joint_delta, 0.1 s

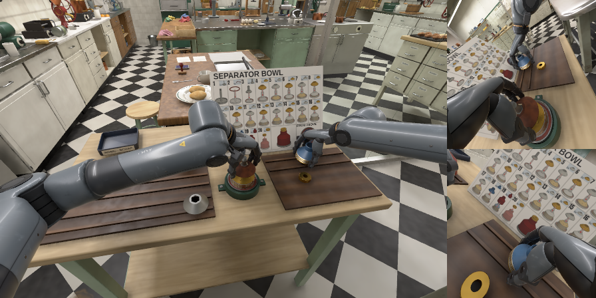R joints 88 75 -100 97 97 -30 16, 663 -249 34, -4 10 -99, 91 42 0, 66, tips 20 11 126, 27 87 126, 6 100 125, -16 84 121. L joints 58 44 -54 116 55 -69 33, 552 -29 83, 1 -2 -100, -70 71 -2, 67, tips 17 -4 123, 27 -88 125, 6 -88 125, -13 -40 64. Torso joints 579. Base. Head 3 40. Camera 136 5 494, 77 4 -64, 6 -100 0

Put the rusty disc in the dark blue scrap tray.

R501501500502498500502485t500510500i499497500m500500500r500496500 L515504515506518481506497t500497500i500502500m500501500r500500500 B500500500 E499500
